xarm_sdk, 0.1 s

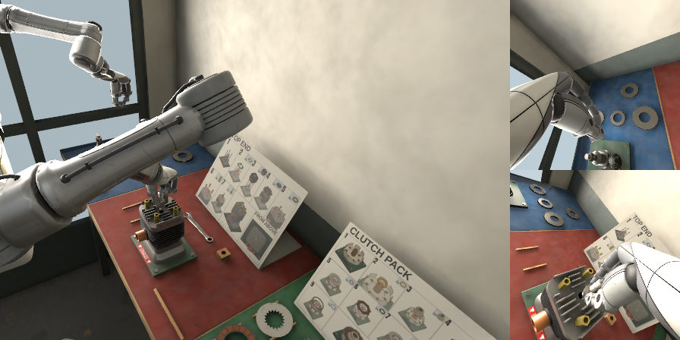R 460 10 1059, 0 0 -100, 84 55 0, 6, tips 16 35 134, 17 67 136, 7 48 68, -11 46 60. L 504 438 1169, 0 0 -100, -87 -50 0, 0, tips 19 -44 122, 20 -57 124, 7 -47 74, -11 -45 65. Base. Camera 155 -748 1757, 53 62 -58, 80 -59 11
right.set_servo_cartesian([459.8, 9.9, 1059.4, -179.8, 0.0, 123.4])
right.set_gripper_position(50)
right.move_thumb(16.0, 35.1, 134.3)
right.move_index(17.3, 67.0, 135.5)
right.move_middle(7.3, 47.7, 68.0)
right.move_ring(-10.7, 45.6, 60.2)
left.set_servo_cartesian([504.4, 438.4, 1169.2, -179.9, -0.2, -59.9])
left.set_gripper_position(0)
left.move_thumb(18.7, -44.3, 121.8)
left.move_index(19.6, -57.4, 123.6)
left.move_middle(6.7, -47.2, 73.7)
left.move_ring(-10.6, -44.5, 65.2)
base.move(0.0, 0.0, 0.0)

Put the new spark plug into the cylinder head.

right.set_servo_cartesian([459.1, 10.5, 1057.8, -179.8, -0.1, 123.3])
right.set_gripper_position(0)
right.move_thumb(17.0, 46.2, 131.0)
right.move_index(18.6, 56.5, 132.4)
right.move_ring(-10.6, 45.3, 60.5)
left.set_servo_cartesian([504.2, 438.9, 1169.1, -179.9, -0.2, -59.9])
left.move_thumb(18.7, -45.6, 121.0)
left.move_index(19.9, -54.7, 122.8)
left.move_middle(6.6, -47.3, 73.7)
left.move_ring(-10.5, -44.7, 65.9)
base.move(0.0, 0.1, 0.0)
